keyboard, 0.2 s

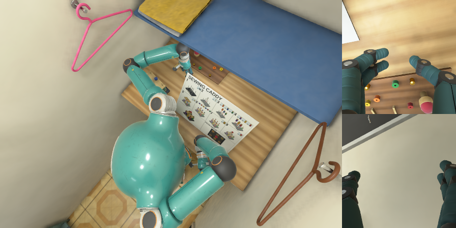R 53 964 -97, 6 1 -100, 36 93 4, 126, tips 0 -75 146, 12 74 147, -12 74 147. L -35 999 587, 1 100 -1, -57 1 82, 34, tips 0 26 145, 12 -25 146, -12 -25 146. Base. Camera 1073, -12 95 29, 99 13 0

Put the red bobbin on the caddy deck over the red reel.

L> d42 f8 w14
